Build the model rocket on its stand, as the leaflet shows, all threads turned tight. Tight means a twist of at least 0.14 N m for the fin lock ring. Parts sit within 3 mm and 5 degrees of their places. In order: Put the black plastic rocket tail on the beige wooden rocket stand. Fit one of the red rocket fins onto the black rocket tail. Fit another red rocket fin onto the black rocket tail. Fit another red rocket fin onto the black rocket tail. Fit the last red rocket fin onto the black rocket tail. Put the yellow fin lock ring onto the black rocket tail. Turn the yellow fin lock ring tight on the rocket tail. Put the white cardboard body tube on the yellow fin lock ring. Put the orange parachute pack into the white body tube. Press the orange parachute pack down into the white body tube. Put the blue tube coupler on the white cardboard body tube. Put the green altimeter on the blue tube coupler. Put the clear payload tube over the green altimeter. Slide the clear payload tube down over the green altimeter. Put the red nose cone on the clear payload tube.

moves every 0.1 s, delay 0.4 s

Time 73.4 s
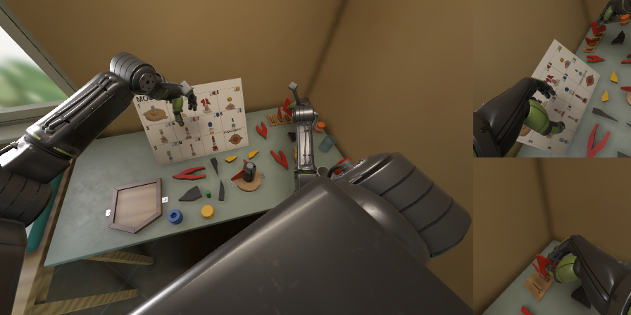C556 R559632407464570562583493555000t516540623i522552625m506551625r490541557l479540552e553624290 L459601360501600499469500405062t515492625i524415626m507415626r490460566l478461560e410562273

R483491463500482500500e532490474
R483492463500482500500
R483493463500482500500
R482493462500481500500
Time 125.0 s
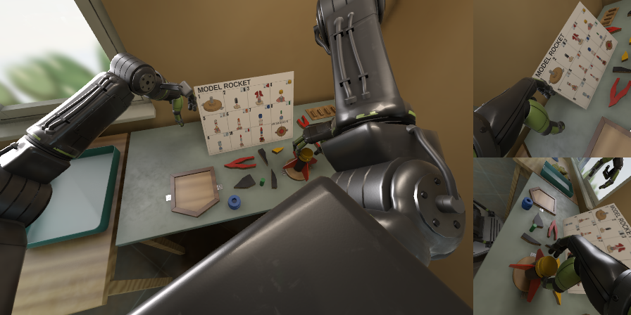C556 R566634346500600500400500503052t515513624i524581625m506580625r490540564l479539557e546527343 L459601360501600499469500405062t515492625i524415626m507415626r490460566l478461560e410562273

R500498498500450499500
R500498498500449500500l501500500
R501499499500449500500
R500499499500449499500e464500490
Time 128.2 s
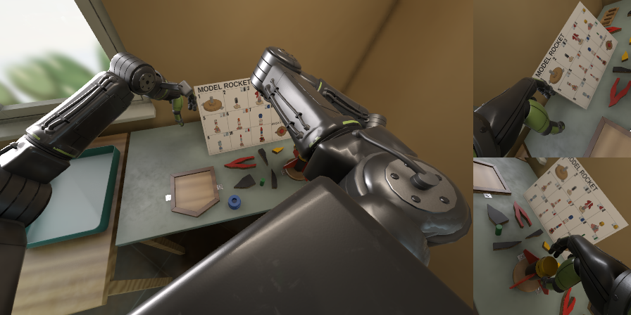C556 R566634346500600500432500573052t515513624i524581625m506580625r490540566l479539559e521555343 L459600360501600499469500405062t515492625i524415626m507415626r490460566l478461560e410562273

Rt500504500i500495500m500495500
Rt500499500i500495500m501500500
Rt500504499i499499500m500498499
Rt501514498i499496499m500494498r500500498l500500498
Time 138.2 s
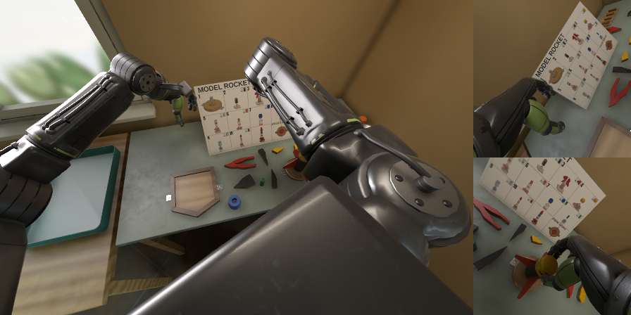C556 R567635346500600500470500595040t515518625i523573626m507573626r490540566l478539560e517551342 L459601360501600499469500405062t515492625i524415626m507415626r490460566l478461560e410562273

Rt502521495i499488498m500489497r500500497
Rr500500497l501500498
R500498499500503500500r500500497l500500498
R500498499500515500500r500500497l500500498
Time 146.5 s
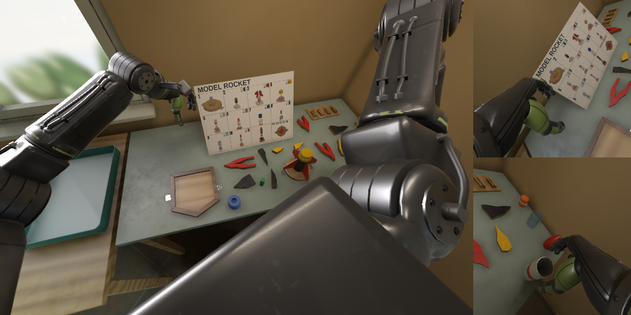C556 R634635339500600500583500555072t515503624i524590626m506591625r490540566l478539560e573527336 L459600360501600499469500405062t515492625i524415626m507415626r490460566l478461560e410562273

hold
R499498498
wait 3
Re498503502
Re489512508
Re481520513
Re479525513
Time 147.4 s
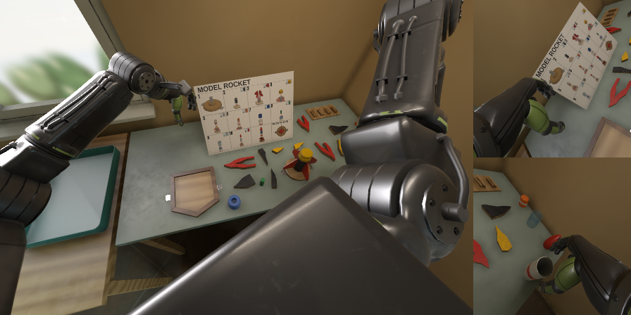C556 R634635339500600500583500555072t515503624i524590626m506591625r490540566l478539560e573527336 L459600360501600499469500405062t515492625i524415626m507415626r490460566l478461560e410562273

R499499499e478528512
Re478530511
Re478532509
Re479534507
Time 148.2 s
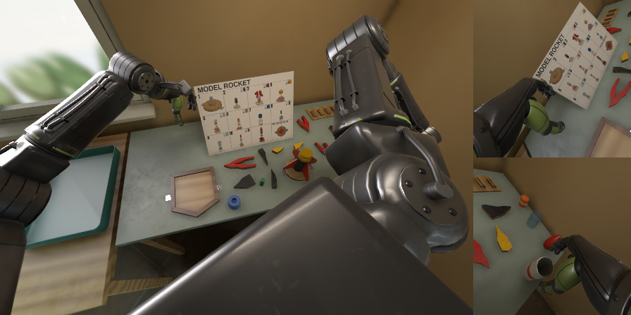C556 R634635339500600500583500555072t515503624i524590626m506591625r490540566l478539560e558544344 L459600360501600499469500405062t515492625i524415626m507415626r490460566l478461560e410562273

R500499498e485542492
Re487543488
Re490542485
Re492542482
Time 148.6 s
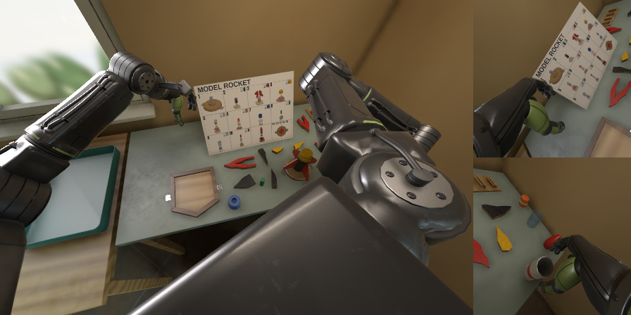C556 R634635339500600500583500555072t515503624i524590626m506591625r490540566l478539560e549561345 L459600360501600499469500405062t515492625i524415626m507415626r490460566l478461560e410562273

Re495541480
Re497540477
Re500539474
Re503537472
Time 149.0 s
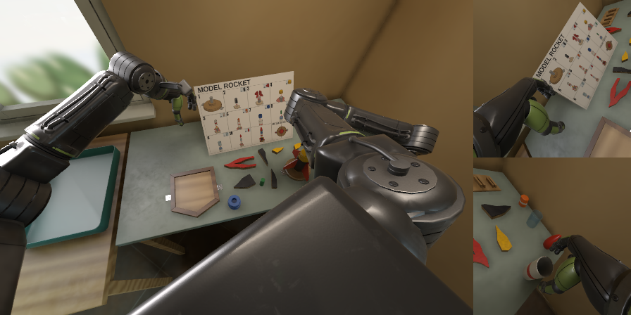C556 R634635339500600500583500555072t515503624i524590626m507590625r490540566l478539560e544580340 L459600360501600499469500405062t515492625i524415626m507415626r490460566l478461560e410562273

Re505534470
R500499498501501500500e508531468
Re510529467
Re513526466
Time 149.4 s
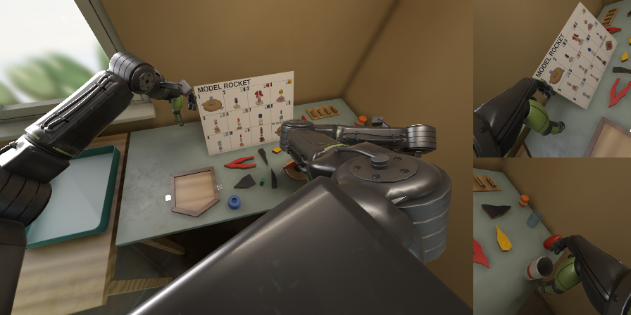C556 R634635339500600500583500556072t515503624i524590626m506590625r490540566l478539560e542597330 L459600360501600499469500405062t515492625i524415626m507415626r490460566l478461560e410562273

Re516523464
Re518520463
Re519516465
Re513509478
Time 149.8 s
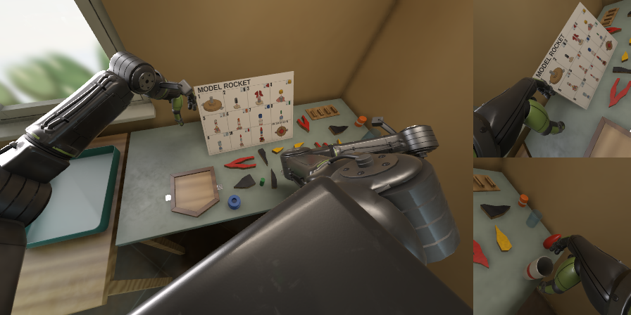C556 R634635339500600500584500555072t515503624i524590626m506591625r490540566l478539560e545611316 L459600360501600499469500405062t515492625i524415626m507415626r490460566l478461560e410562273

hold
hold
R499507500t500505500i500497500m500495500
R500515501
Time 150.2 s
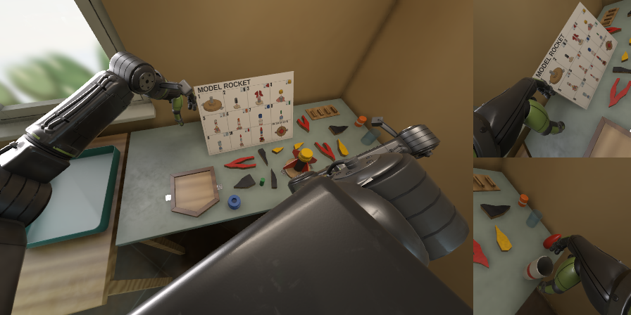C556 R634635339500600500584500555072t515503624i524590626m506591625r490540566l478539560e552620301 L459600360501600499469500405062t515492625i524415626m507415626r490460566l478461560e410562273

R500517500t500505500i500497500m500495500
R500514499t500505500i500496500m500495500
R500508498m500495500
Rt500504500i500496500m500495500
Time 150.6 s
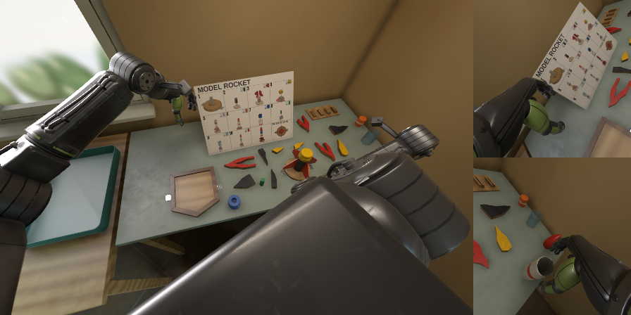C556 R634636339500600500583500555070t515504624i524590626m506589625r490540566l478539560e553621298 L459600360501600499469500405062t515492625i524415626m507415626r490460566l478461560e410562273

R499499499t500504500i500496500m500495500
Rt500504500i500496500m500495500
Rt500504500i500496500m500495500
Rt500504500i500495500m500495500
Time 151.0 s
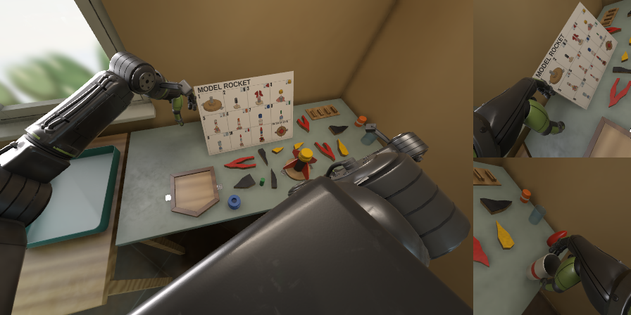C556 R634643339500600501584500555058t515511624i524585626m506582625r490540566l478539560e551622297 L459600360501600499469500405062t515492625i524415626m507415626r490460566l478461560e410562273

Rt500499500i500495500m500500499
Ri500494500m500501500
Ri500494500
Rt500502500i500499500m500499500
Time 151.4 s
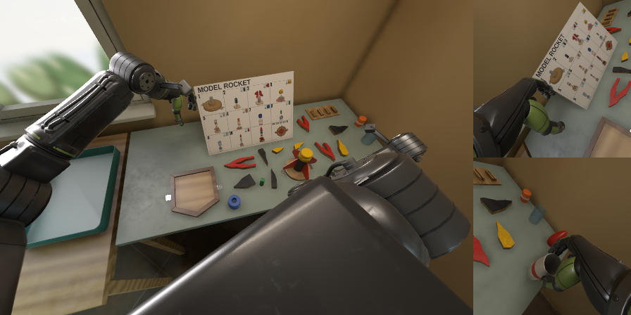C556 R634643339500600500584500555048t515515624i524580626m506577625r490540566l478539560e551622296 L459600360501600499469500405062t515492625i524415626m507415626r490460566l478461560e410562273

Rt500510499i499498499m500496499r500500499l501500499
R500497499t501517498i499495498m500493498r500500497l501500497
R500486499t501518497i499491498m500492498
R500473498500499500500r500500497l500500497
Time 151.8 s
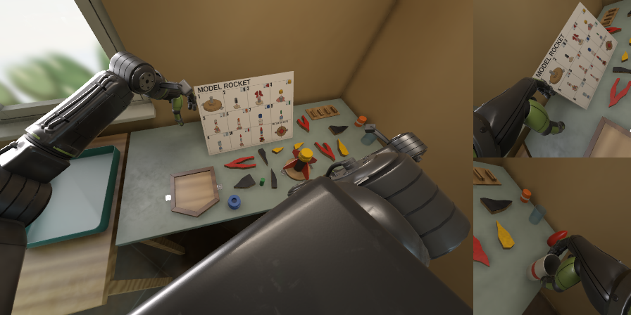C556 R634643339500600501584500555047t515513624i524574626m506577625r490540566l478539560e551622296 L459600360501600499469500405062t515492625i524415626m507415626r490460566l478461560e410562273

R498463499500493501500t501517497i499489498m499491498r500500497
R496456499500487501500r500500497l501500498
R491454499500483500500r500500497l501501498
R485456500500481500500
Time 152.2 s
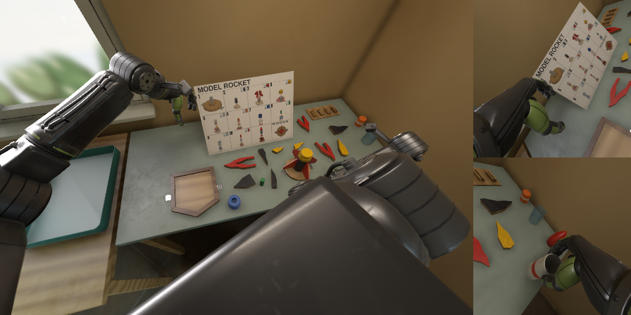C556 R634641339500600500584500555042t515517624i524574625m507575625r490540563l479540557e551622297 L459600360501600499469500405062t515492625i524415626m507415626r490460566l478461560e410562273

R478459501500481501500r500501497l500500498
R473462501500482501500
R474470502501485500500m500493498l500500498e514495500
R478478502501488500500e529502472
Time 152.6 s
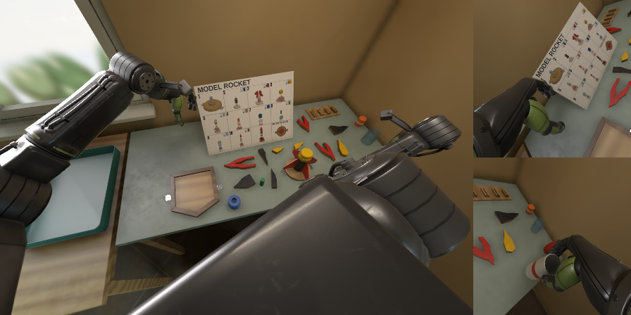C556 R632623340500600500573500568041t515517624i524573625m506574625r490540560l479540555e560619300 L459600360501600499469500405062t515492625i524415626m507415626r490460566l478461560e410562273

R479483501500489501500r499501499l500501499e544501452
R475483500500487502500e544494453
R465482502501484502500e538488463
R457482503501482501500r500502499l500501499e530487475
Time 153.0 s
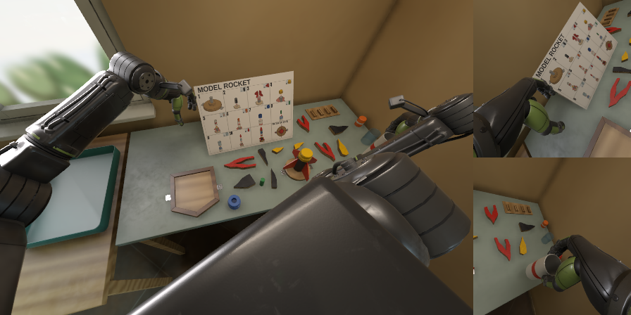C556 R621608341500600500553500585041t515517624i524573625m506574625r490541557l479540552e567616302 L459600360501600499469500405062t515492625i524415626m507415626r490460566l478461560e410562273

R454485504500482501500e521488487
R454488505500481501500e518488492
R454492505501481501500e519486490
R454496504501481501500e522483487
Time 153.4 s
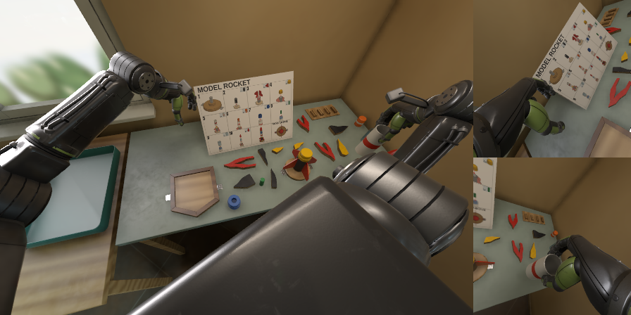C556 R609601342500600500534500594041t515517624i524573625m506574625r490542556l478541551e584614283 L459600360501600499469500405062t515492625i524415626m507415626r490460566l478461560e410562274

R454501503500481502500e523480486
R455508503500482502500e522479486
R457516504501482502500e514485488
R467522503501484502500e504497489
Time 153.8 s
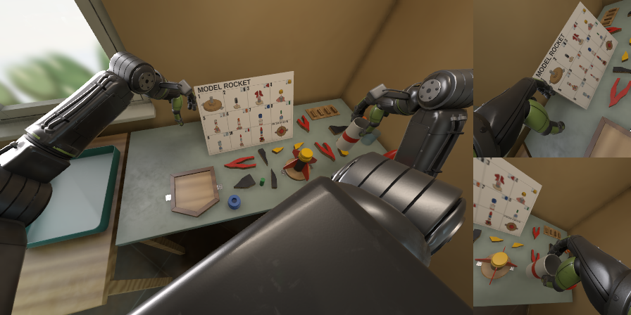C556 R590596344501600499506501600041t515517624i524573625m506574625r490543556l478542551e593608278 L459600360501600499469500405062t515492625i524415626m507415626r490460566l478461560e410562273

R483523501501489501500e496506488
R494519500501494501500e494507488
R498508499
hold
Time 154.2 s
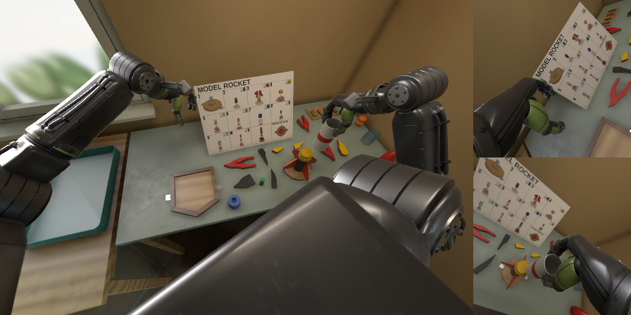C556 R570600346500600498478502598041t515517624i524573625m506574625r490543556l478542551e602600273 L459600360501600499469500405062t515492625i524415626m507415626r490460566l478461560e410562274

hold
hold
hold
hold
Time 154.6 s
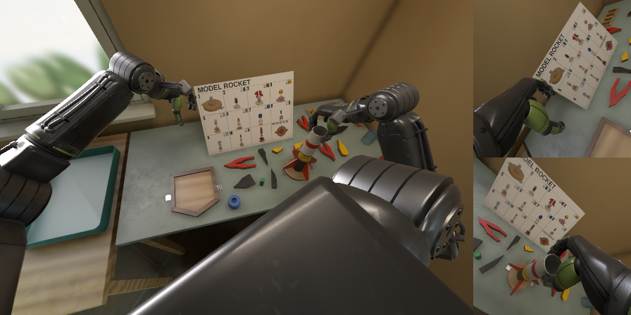C556 R566608346500600499467501594041t515517624i524573625m506574625r490543556l478542551e601602268 L459600360501600499469500405062t515492625i524415626m507415626r490460566l478461560e410562273

hold
R499501497501500499500
R498502496501500498500
R498503496501500498500
R499503498
R500503499
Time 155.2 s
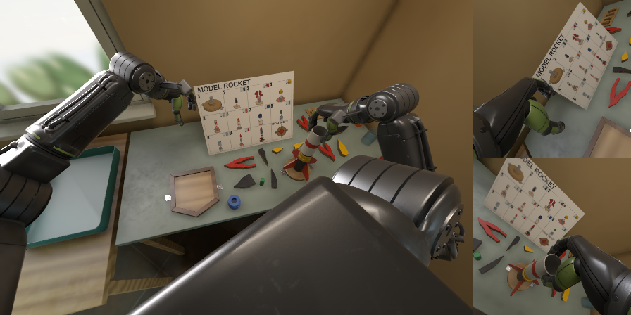C556 R566608346499600499467500595041t515517624i524573625m506574625r490543556l478542551e601602268 L459600360501600499469500405062t515492625i524415626m507415626r490460566l478461560e410562274

R500503499
R500503498
R499504498
R499506498
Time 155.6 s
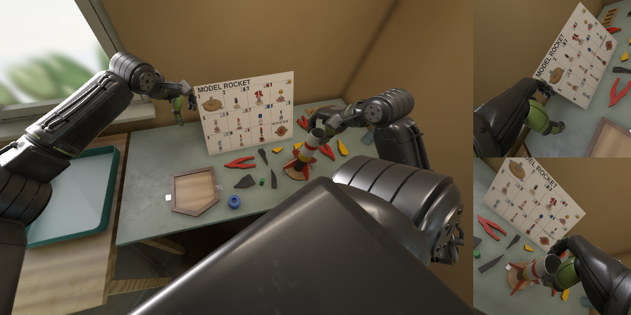C556 R565610346501600500467500595041t515517624i524573625m506574625r490543556l478542551e600603267 L459600360501600499469500405062t515492625i524415626m507415626r490460566l478461560e410562274

R499508499
R500505499
R500502498
R500501498
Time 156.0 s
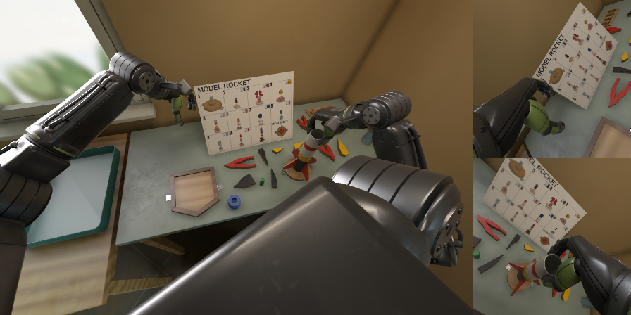C556 R565611346501600501468500595041t515517624i524573625m506574625r490543556l478542551e600603266 L459600360501600499469500405062t515492625i524415626m507415626r490460566l478461560e410562274

hold
hold
Rt502519497i499491499
hold
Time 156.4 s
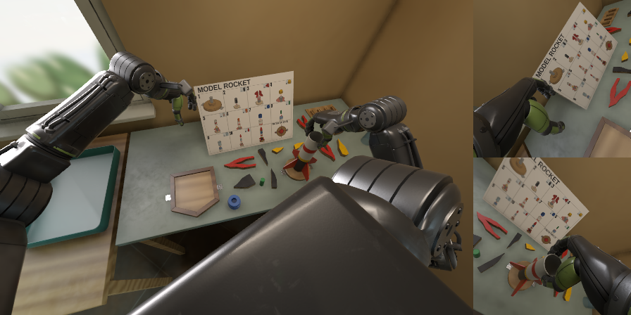C556 R565614346501600500467500595042t515516624i524573625m506574625r490543556l478542551e599604264 L459600360501600499469500405062t515492625i524415626m507415626r490460566l478461560e410562273

hold
Rt501509499i499495499m500496499
Rt500499500i500500499m500499500
Rt500498500i500502500m500502500
Rt500496500i500504500m500504500
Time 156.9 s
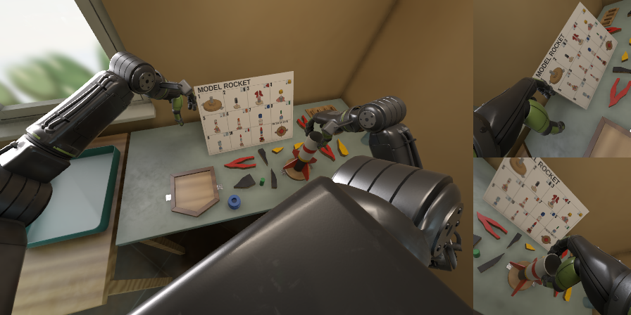C556 R565614346501600500467500595043t515516624i524574626m506575625r490543556l478542551e599604264 L459600360501600499469500405062t515492625i524415626m507415626r490460566l478461560e410562274

Rt500492500i500511500m500510500r500499502l500499501
Rt500494500i500509500r500496504l501497503
Rt500498500m500505500r500499505l500499504
Ri500501500r500499503l500499503
R499494499r500501504l501499505
R499487499
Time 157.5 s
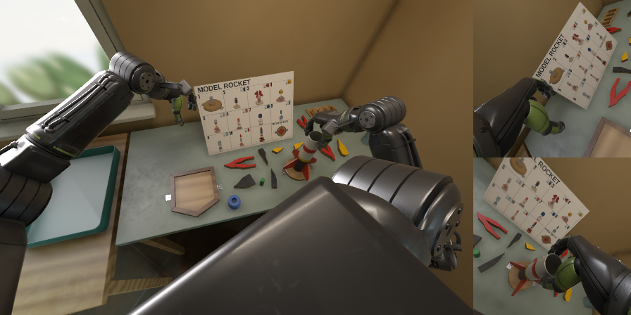C556 R565614346501600500467500595054t515511624i524580625m506580625r490543556l478542551e599604264 L459600360501600499469500405062t515492625i524415626m507415626r490460566l478461560e410562274

R500479499r500501503l501500504
R500473499r500500502l500500502
R500471498
R500474498r500499501
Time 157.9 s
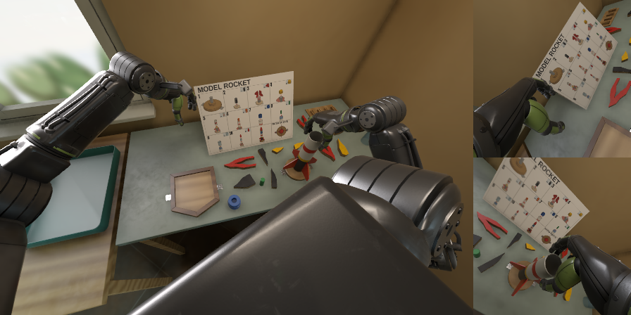C556 R565614346501600500467500595061t515508624i524585625m506585625r490541561l478539556e599604264 L459600360501600499469500405062t515492625i524415626m507415626r490460566l478461560e410562274

R499481499
R499491499r500499501
R500497498
hold
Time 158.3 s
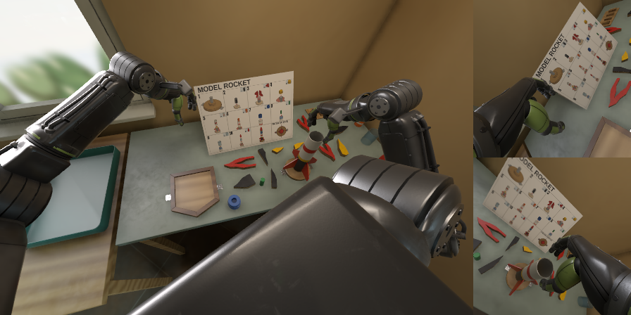C556 R565603346502600500467500595061t515509624i524585625m506585625r490541565l479539559e602601271 L459600360501600499469500405062t515492625i524415626m507415626r490460566l478461560e410562274

hold
hold
hold
B500495500
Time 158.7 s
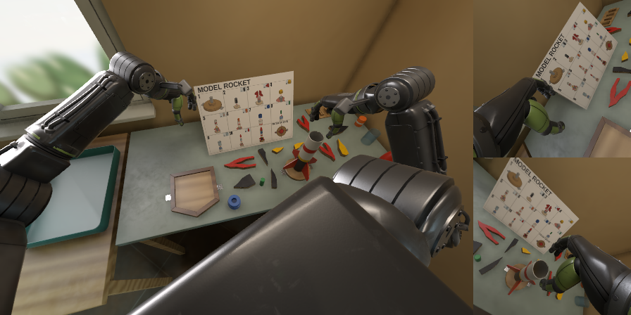C556 R565599346502600500467500595061t515509624i524585625m506585625r490540566l478539560e603599274 L459600360501600499469500405062t515492625i524415626m507415626r490460566l478461560e410562273

B499486500
B497477499
B496468499
B496460498
B495454498
B495450498
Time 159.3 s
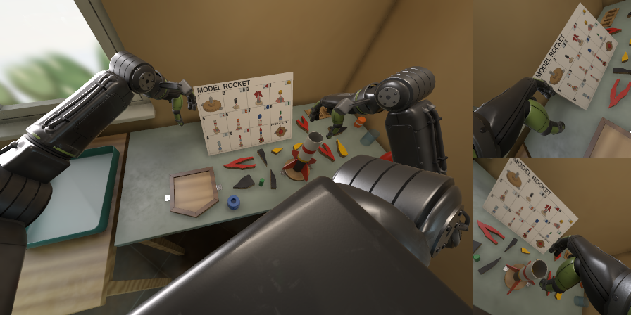C556 R566598346502600501467500595061t515509624i524585625m506585625r490540566l478539560e605599275 L460600360502600500469500405062t515492625i524415626m507415626r490460566l478461560e412562275

B495448499
B495447499
B494447498
B494450498
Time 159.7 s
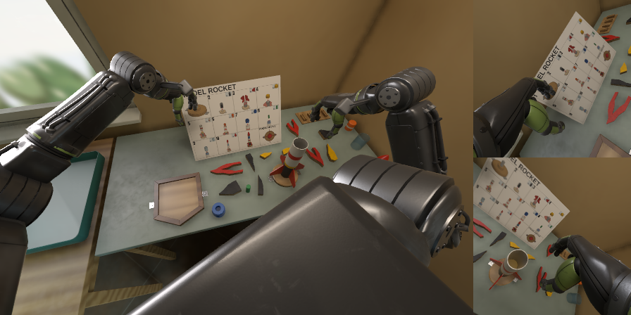C556 R566599346502600500467500595061t515509624i524585625m506585625r490540566l478539560e604599274 L459600360501600499469500405062t515492625i524415626m507415626r490460566l478461560e411562274

B495454498
B496460499
B497468499
B498477499
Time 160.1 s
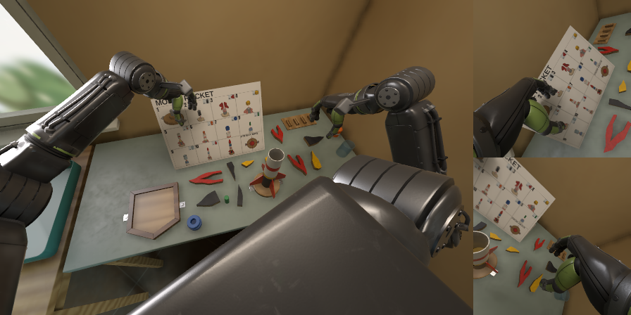C556 R565599346502600500467500595061t515509624i524585625m506585625r490540566l478539560e603599274 L459600360501600499469500405062t515492625i524415626m507415626r490460566l478461560e410562273

B498486499
hold
hold
hold
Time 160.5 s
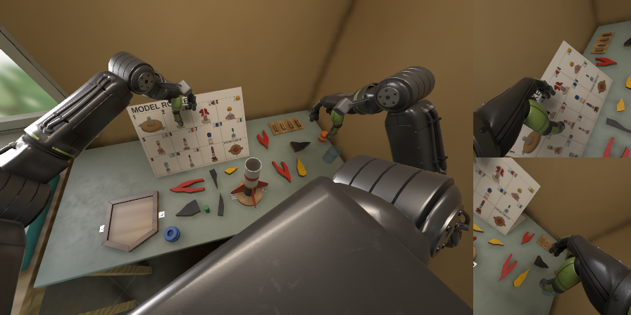C557 R564599345501600500467500595061t515509624i524585625m506585625r490540566l478539560e602599273 L458600360501600499469500405062t515492625i524415626m507415626r490460566l478461560e408562273

hold
hold
hold
hold
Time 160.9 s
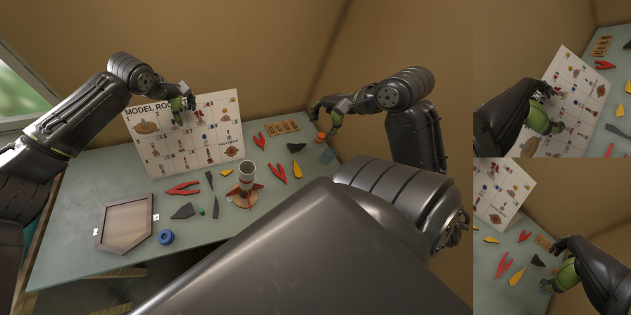C556 R564599345502600500467500595061t515509624i524585625m506585625r490540566l478539560e603599274 L458600360501600499469500405062t515492625i524415626m507415626r490460566l478461560e409562273

hold
hold
hold
R495497510500509500500t500505500i500495500m500495500
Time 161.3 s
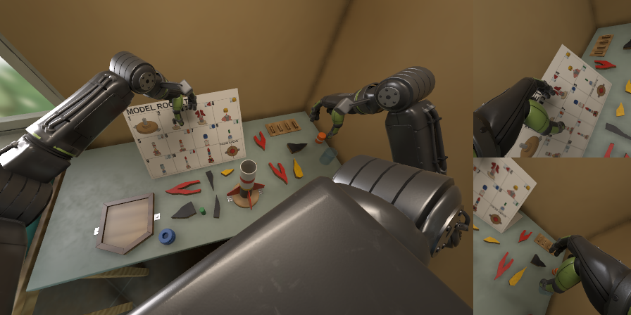C556 R565599346502600500467500595061t515509624i524585625m506585625r490540566l478539560e603599274 L459600360501600499469500405062t515492625i524415626m507415626r490460566l478461560e410562273

R491496522500519500500
R489497533500527500500t500505500i500496500
R489498539500531501500t500505500i500498500
R493499543501534501500t500499500i500499500
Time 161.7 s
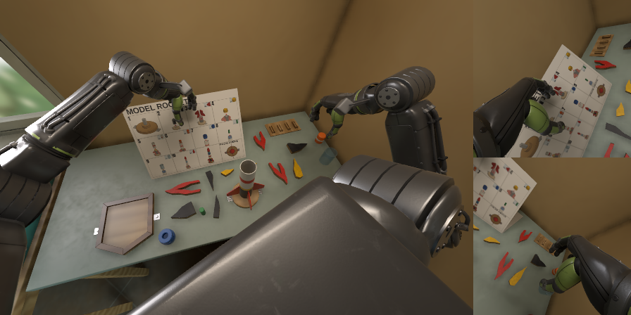C556 R565599346502600500467500595061t515509624i524585625m506585625r490540566l478539560e603599274 L459600360501600499469500405062t515492625i524415626m507415626r490460566l478461560e410562274

R498501543501534500500t500505500i500496500m500497500r500500499l500501499
R506505541501534500500t500499500i500499500m500499500r499500500l501500500
R514509537501534500500i500501500r500500501e496467532
R523513531501535500500t500498500r500500501e496474524
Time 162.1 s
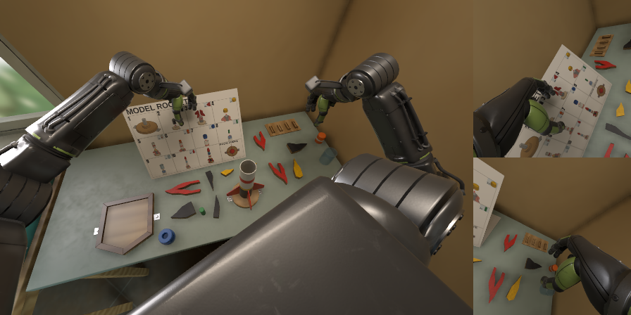C556 R561598359501600499504501600050t515515624i524580625m506580625r490540566l478539560e605591290 L459600360501600499469500405062t515492625i524415626m507415626r490460566l478461560e410562273

R529517524501534500500e496477518
R532521516501533501500e497483513
R534523509501534501500
R534527504501535500500
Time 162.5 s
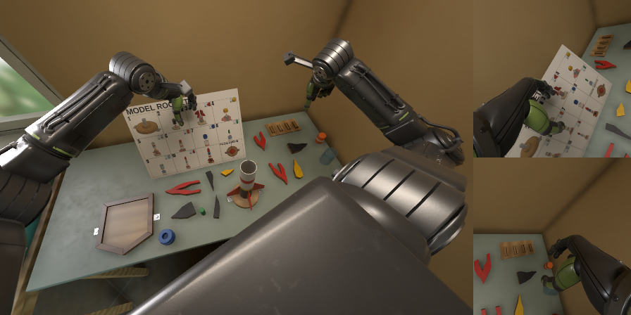C556 R564601378501600499553501585048t515515624i524578625m506579625r490540566l479539560e604577307 L459600360501600499469500405062t515492625i524415626m507415626r490460566l478461560e410562273

R532529501501534500500
R530532498501533500500
R527533496500533499500
R523536495500534499500
